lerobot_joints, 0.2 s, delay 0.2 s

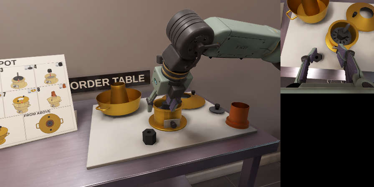R joints 36 116 -61 124 -86 100 93, 620 192 128, 56 -1 -83, -2 -100 0, 62. Torso joints 575. Camera 208 378 333, 90 -26 -34, -30 -95 -5
{"j1.pos": 36.0, "j2.pos": 116.1, "j3.pos": -60.7, "j4.pos": 123.9, "j5.pos": -86.2, "j6.pos": 100.4, "j7.pos": 92.8, "grip.pos": 52, "t1.pos": 575.4}

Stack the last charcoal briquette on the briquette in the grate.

{"j1.pos": 29.8, "j2.pos": 114.4, "j3.pos": -63.7, "j4.pos": 131.3, "j5.pos": -91.2, "j6.pos": 98.9, "j7.pos": 99.1, "grip.pos": 52, "t1.pos": 576.1}
